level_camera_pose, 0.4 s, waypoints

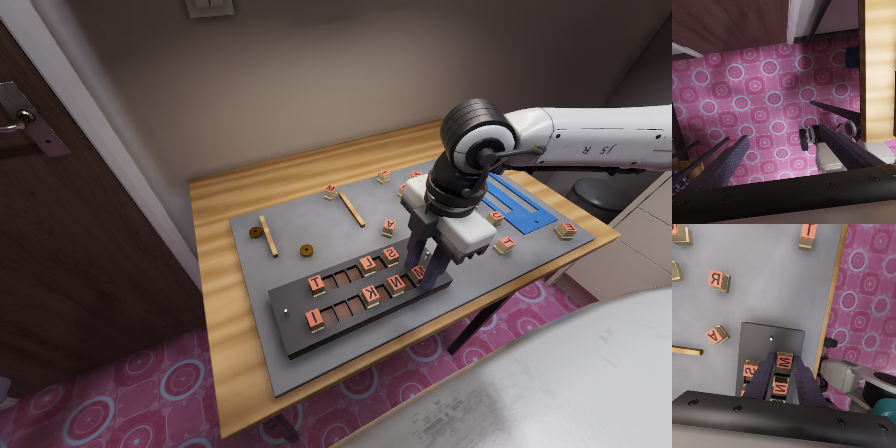R 148 405 263, 0 100 0, 41 0 -91, 35. L -418 321 34, 0 100 0, 90 0 43, 128. Base. Head -25 47. Camera 461, 0 73 68, 100 0 0
R537601316500600500541500409035 L396580258500600500590500543128 B500500500 E500500

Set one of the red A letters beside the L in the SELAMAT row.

R537596318500600500544500410038 E501500
